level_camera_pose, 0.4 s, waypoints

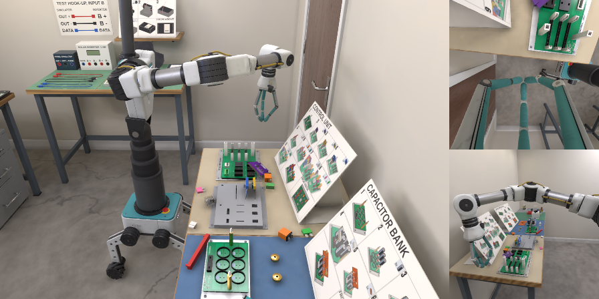R 163 672 1410, -8 100 -3, -89 -5 44, 5, tips 0 -11 199, 7 3 199, -7 3 199. Base. Camera 799, -1 51 86, 100 2 0
R541668603492600497411495544005t500500500i500500500m500500500 B500500500

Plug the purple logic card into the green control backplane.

R541669586482598495446494584073t500468501i530517500m470517500
